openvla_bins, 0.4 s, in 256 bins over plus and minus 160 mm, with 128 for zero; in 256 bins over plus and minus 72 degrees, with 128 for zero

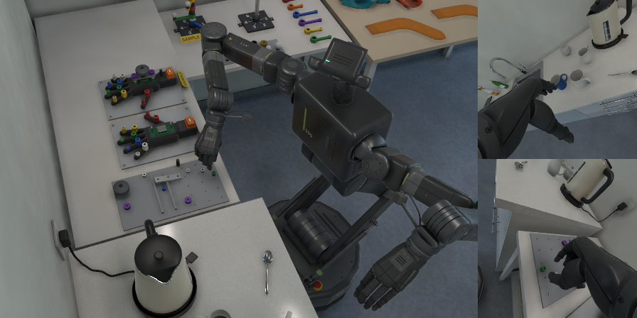R -91 13 1685, -5 66 75, -32 70 -64, 14, tips 15 27 124, 15 67 125, 7 44 74, -10 40 66, -21 39 59. L 319 283 1132, -4 62 79, 83 -42 37, 96, tips 15 12 123, 21 -106 124, 4 -106 125, -13 -107 122, -28 -104 102. Base. Camera 2250, 4 -62 -78

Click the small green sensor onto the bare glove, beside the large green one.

131 142 141 128 129 129 36 128 128 128 128 128 128 128 128 128 128 128 128 128 128 128 128 128 128 128 128 128 255 128 128 128 128 128 128 128 128 128 128 128 128 128 128 128 128 128 128
